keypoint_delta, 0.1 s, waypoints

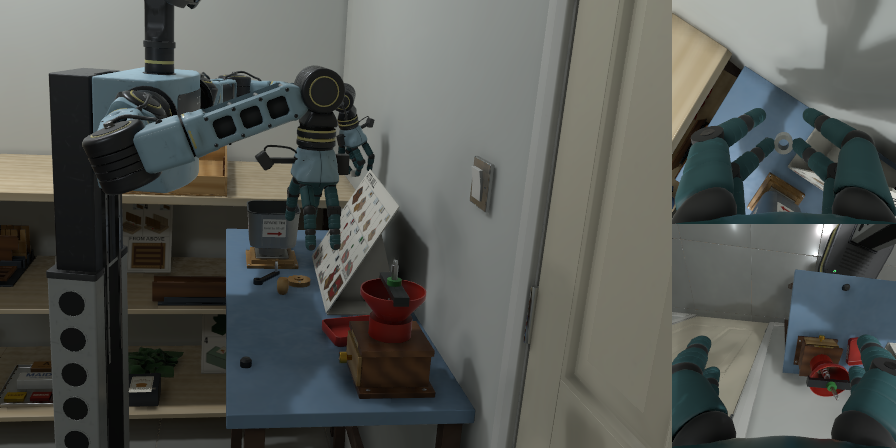R -20 317 1101, 0 100 0, -25 0 97, 112, tips 19 -79 123, 19 79 123, -19 79 123, -19 -79 123. L 90 407 2112, 26 94 23, 65 0 -76, 37, tips 19 27 131, 19 -26 131, -19 -17 130, -19 16 130. Base. Camera 653, 2 27 96, 100 -6 0

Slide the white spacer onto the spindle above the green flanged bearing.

R500501500499499500501499501t500499500i500501499m500501500r500499499 L498471473503500488503501500t500500500i500500500m500507498r500493498 B500500500
